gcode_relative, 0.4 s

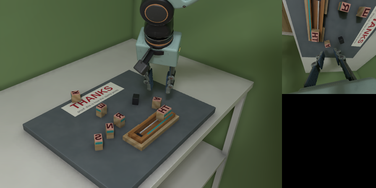R 652 -122 98, 29 -31 -90, 73 68 0, 38. Camera 122 300 493, 70 -48 -54, -54 -84 6

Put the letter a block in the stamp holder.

G91 G1 X-0.1 Y0.8 Z-19.2
